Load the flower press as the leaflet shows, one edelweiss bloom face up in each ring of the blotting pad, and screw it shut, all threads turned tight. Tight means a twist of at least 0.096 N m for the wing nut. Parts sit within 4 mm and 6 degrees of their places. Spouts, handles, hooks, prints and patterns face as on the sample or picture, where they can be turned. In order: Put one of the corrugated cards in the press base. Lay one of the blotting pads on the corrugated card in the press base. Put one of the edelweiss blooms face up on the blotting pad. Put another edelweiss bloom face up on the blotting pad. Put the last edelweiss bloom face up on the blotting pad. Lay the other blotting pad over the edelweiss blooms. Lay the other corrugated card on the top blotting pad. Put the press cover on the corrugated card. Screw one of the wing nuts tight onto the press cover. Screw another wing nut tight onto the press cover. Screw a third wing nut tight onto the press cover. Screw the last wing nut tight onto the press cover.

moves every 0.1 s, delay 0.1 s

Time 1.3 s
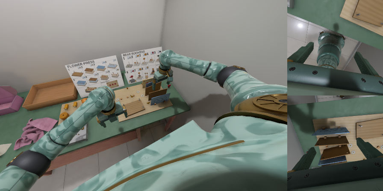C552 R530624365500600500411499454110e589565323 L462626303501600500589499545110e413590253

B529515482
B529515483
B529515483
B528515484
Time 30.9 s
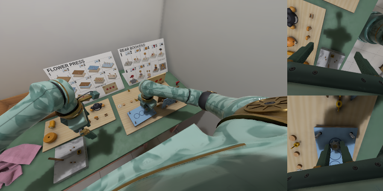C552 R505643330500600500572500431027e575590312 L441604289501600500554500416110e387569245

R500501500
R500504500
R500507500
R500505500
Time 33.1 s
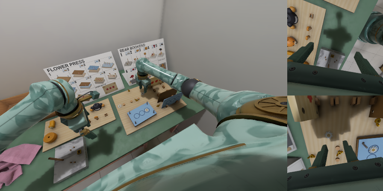C552 R498639369501600498563498422042e551582323 L441604289500600500554500416110e387569245

R500527505502502501500
R500516500
hold
hold
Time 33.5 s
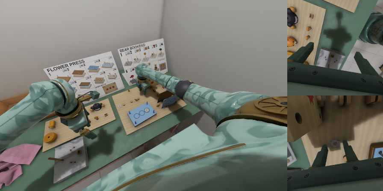C552 R497648372500600499560500420042e548583322 L441604289500600500554500416110e387569245

hold
R501501499500500500494
R501503500
R501504500
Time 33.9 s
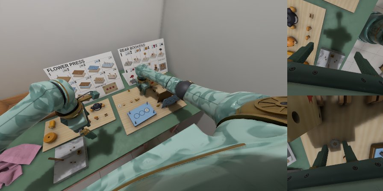C552 R497649372500600500561500420036e548583321 L441604289501600500554500416110e387569245

R500504499
R500505499
R500506500
R500505500
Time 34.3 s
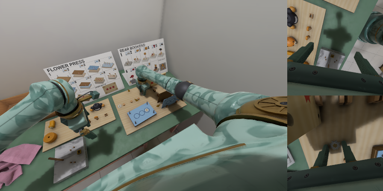C552 R497651372500600500561500420036e548584321 L441604289501600500554500416110e387569245

R500505499
R500500500
hold
hold
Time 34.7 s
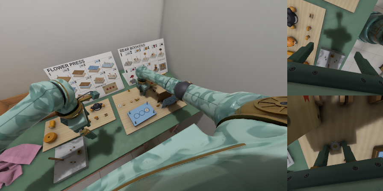C552 R497651372500600500561500420035e547584321 L441604289501600500554500416110e387569245

R501500499
hold
hold
R500499499500500499506
hold
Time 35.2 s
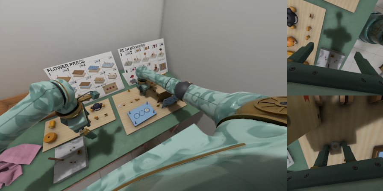C552 R497651372500600500561500420036e548584321 L441604289501600500554500416110e387569245

hold
hold
R500499500500500500484
hold
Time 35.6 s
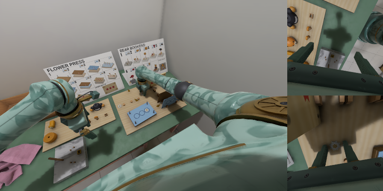C552 R497651372500600500561500420036e547584321 L441604289501600500554500416110e387569245

hold
hold
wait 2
R501488500500501500500
R501475499500502500500
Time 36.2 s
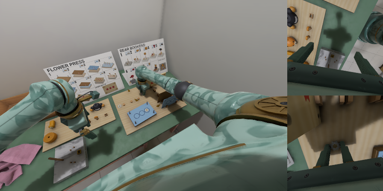C552 R497649372500600500560499420028e548583321 L441604289501600500554500416110e387569245

R500463493500503501500
R499458485500503501500
R499469470500504500500
R499484455500504499500
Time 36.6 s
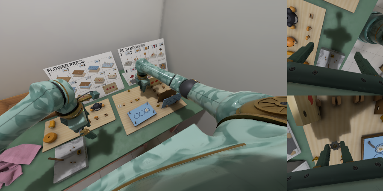C552 R497634365499600501556501417028e556583322 L441604289501600500554500416110e387569245

R499494448499504499500
R499499446499503500500
R499501445499503500500
R499503445499504500500
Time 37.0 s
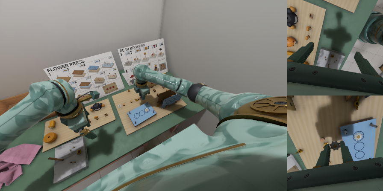C552 R497632342500600501552501414028e565586318 L441604289501600500554500416110e387569245

R499510449499504500500
R499518457499503500500
R500523474499502500500
R500522490499502500500
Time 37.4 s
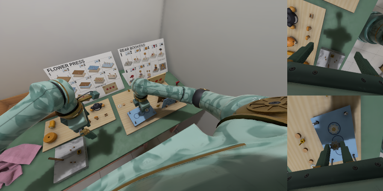C552 R496639325500600501547501412028e568591313 L441604289501600500554500416110e387569245

R500514498
hold
hold
hold
R500502500e499503497
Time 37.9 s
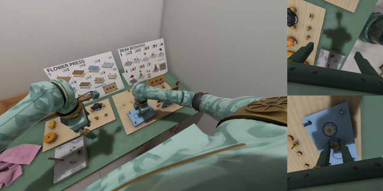C552 R496643324500600500546500411028e568592312 L441604289501600500554500416110e387569245

R500505501e498505496
R500505501
R500503501
hold
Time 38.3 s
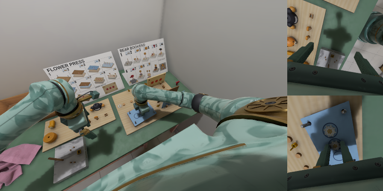C552 R496645325500600500546500411028e567593311 L441604289501600500554500416110e387569245

R500500499500500500510
R500500499
hold
hold
R500499500
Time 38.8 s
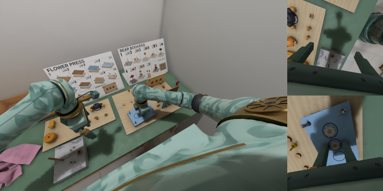C552 R496645325500600500546500411038e567594311 L441604289501600500554500416110e387569245

R500494500
R500487500
R500481500
R498478501500500500504
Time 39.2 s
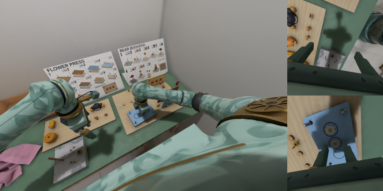C552 R496640325500600500546500411038e568591313 L441604289501600500554500416110e387569245

R484479506
R469482512
R459489516
R455496518500501500500e452497503
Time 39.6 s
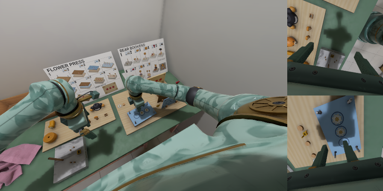C552 R485633329500600500547500411042e556588318 L441604289500600500554500416110e387569245

R455499518e450497499
R455500518
R455502518
R457508517
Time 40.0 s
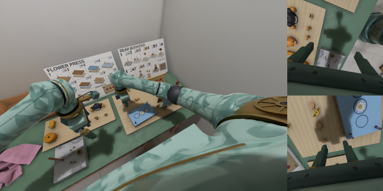C552 R465633338500600499546499411042e534585317 L441604289500600500554500416110e387569245

R468521513
R481533508
R493532504
R499524501
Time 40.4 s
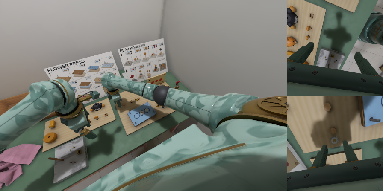C552 R455644342500600499546499411042e521583313 L441604289500600500554500416110e387569245

R500513500
hold
hold
R501500500
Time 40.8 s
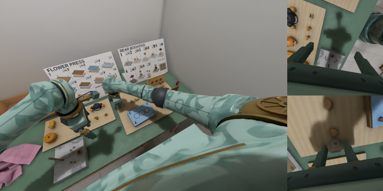C552 R455648342500600500546500411042e521584312 L441604289501600500554500416110e387569245

R501501500500500500494
R501502499
R500503499
R500504500
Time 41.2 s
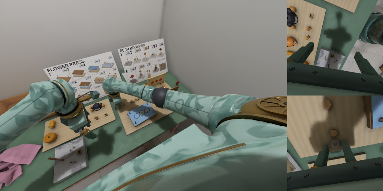C552 R455649342500600500546500411036e521584312 L441604289501600500554500416110e387569245

R501504500
R501504500
R501504500
R501504499
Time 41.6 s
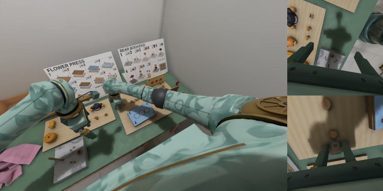C552 R455651342500600500546500411036e520584312 L441604289501600500554500416110e387569245

R501505499
R501505500
R500500500
hold
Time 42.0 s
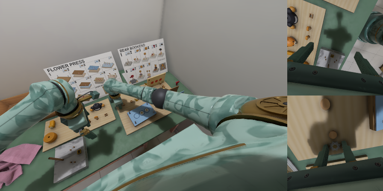C552 R455651342500600500546500411036e520584312 L441604289500600500554500416110e387569245

hold
hold
hold
hold
R500499500500500500506
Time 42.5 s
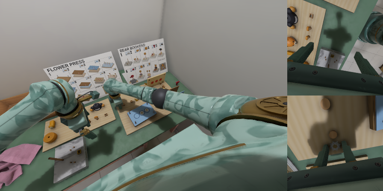C552 R455651342500600500546500411036e520584312 L441604289501600500554500416110e387569245

hold
hold
hold
R500499499500500500484
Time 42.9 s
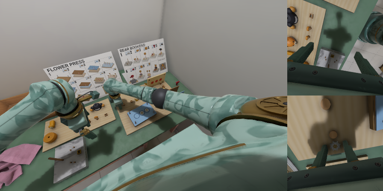C552 R455651342500600500546500411042e520584312 L441604289501600500554500416110e387569245

hold
R501500500
hold
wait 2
R500490500
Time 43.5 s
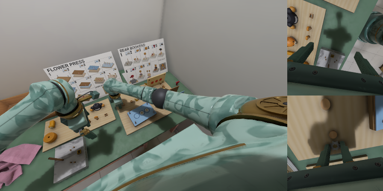C552 R455651342500600500546500411027e520584312 L441604289501600500554500416110e387569245

R500479499500499500500
R502466498500497500500
R507460495500496500500
R519467488500495500500
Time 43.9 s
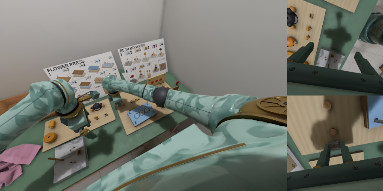C552 R456640341500600500548500412027e525584315 L441604289501600500554500416110e387569245

R530480479500495499500
R538490474499496499500
R540497472499496499500
R541501472499496499500
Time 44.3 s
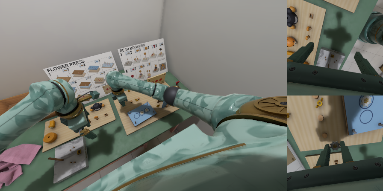C552 R469632332499600501554501416027e542588316 L441604289501600500554500416110e387569245

R541504472499496499500
R536512475499496499500
R528520480499496499500
R516523488499496499500
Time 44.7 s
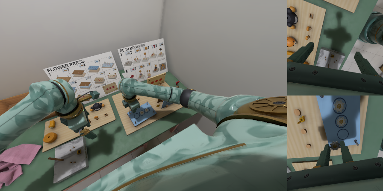C552 R485635321500600500559501419027e558592314 L441604289501600500554500416110e387569245

R506520496
R501512499500499500500
hold
hold
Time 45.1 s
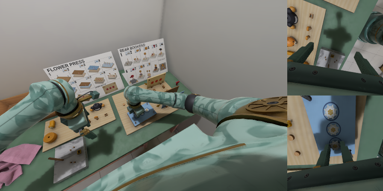C552 R488643319500600500561500421027e560595311 L441604289501600500554500416110e387569245

hold
R500502500
R500505499
R500505499
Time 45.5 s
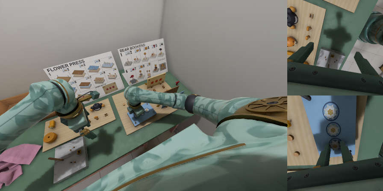C552 R488644319500600500561500421027e559595310 L441604289501600500554500416110e387569245

R500504499
R500503499
R500501499500500500511
hold
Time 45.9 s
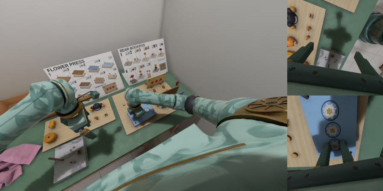C552 R488645319500600500561500421033e559596310 L441604289501600500554500416110e387569245

hold
hold
R501499500
R501494500
R500487500
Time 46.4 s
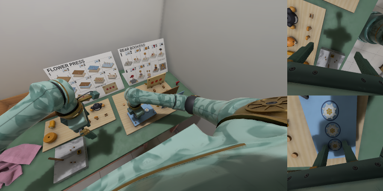C552 R488644319500600500561500421038e560595310 L441604289501600500554500416110e387569245

R500480500e499494506
R503475501500502500485 L502500500
R518472507500503500500 L509500505500499500500
R534472515500503500500 L519500511500498500500
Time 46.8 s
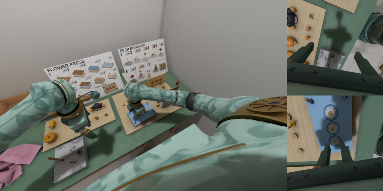C552 R491634321500600501560501420023e563591315 L443604290501600500554500416110e389569246

R543477519499503500500 L532501519500497500500
R548481521499503500500e543481502 L540502523500496500500e532502533
R549484521500503500500e544482497 L543501525500496500500e537502533
R549484521500503499500e544479495 L544501526501496500500e540501531
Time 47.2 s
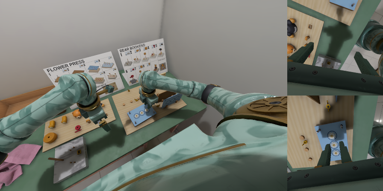C552 R511625329499600500556501417023e581582316 L459605299500600499559499419110e401569259

R549484521500503499500e542476493 L545502526501495500500e542500528
R548484520500503500500e540475491 L544502526501495500500e543500524
R548484521500503500500e538473489 L544501526501496500500e545500521
R548484521499503500500e535471488 L542501524501496499500e544500517
